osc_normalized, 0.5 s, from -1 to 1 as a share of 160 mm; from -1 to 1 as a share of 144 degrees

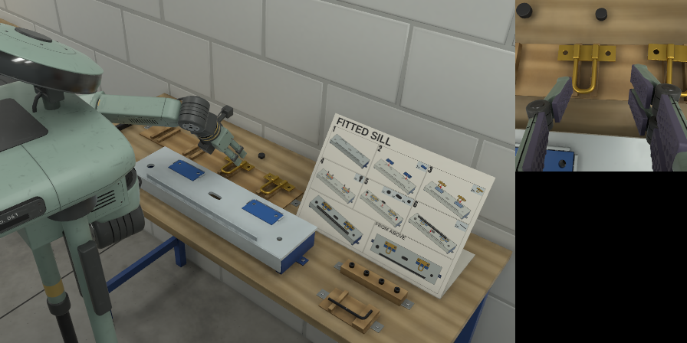R 647 112 115, 58 19 -79, 19 -98 -9, 58. Base. Camera -156 -898 976, 54 60 -59, 75 -67 1

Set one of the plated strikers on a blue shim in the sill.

[0.060, 0.151, -0.122, 0.003, -0.010, 0.000, 0.03, 0.000, 0.000, 0.000]
